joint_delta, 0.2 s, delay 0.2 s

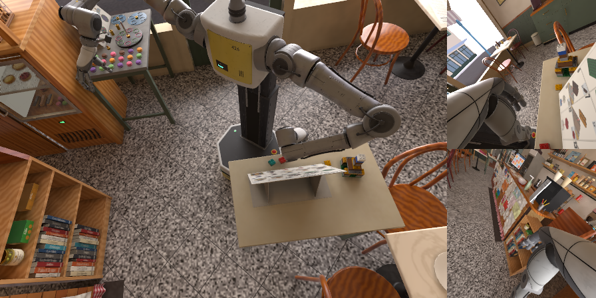R joints 56 112 -48 112 -82 56 -157, 503 -438 555, 0 0 -100, 100 0 0, 104, tips 9 -10 133, 25 112 135, 6 113 135, -11 113 131. L joints 17 87 -63 131 -101 85 38, 153 395 204, 0 0 -100, 98 -21 0, 40, tips 14 -22 134, 26 -79 135, 7 -78 136, -11 -44 71. Torso joints 864. Base. Camera 750 503 1268, -32 -34 -88, -57 81 -11

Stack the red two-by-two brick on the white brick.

R500502500502502498500500 L533321445430380592489500t500500500r500500500 B500500500
